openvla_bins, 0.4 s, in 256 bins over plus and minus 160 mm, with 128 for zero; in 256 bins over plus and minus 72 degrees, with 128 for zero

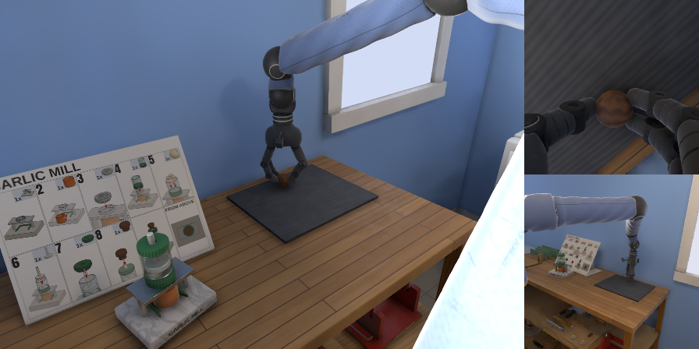R 71 4 1163, 5 89 45, -96 -7 25, 30, tips 0 -26 176, 15 26 177, -15 27 178. Base. Camera 583, -5 -89 -45

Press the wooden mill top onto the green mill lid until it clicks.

128 120 124 128 128 128 26 128 128 128 128 128 128 128 128 128 128 128 128
